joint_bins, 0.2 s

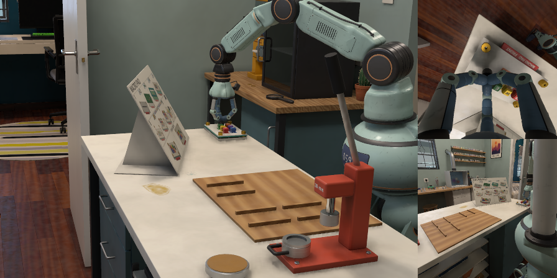R joints 59 57 68 8 52 -154, 304 -548 46, -1 0 -100, -1 100 0, 0, tips 0 -8 133, 7 3 134, -6 3 134. Torso joints 285. Base. Camera 1094 1587 590, -32 -91 -26, -95 32 2

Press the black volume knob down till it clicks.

128 130 128 128 126 128 0 128 128 128 128 128 128 128 128 128 128 128 128 128
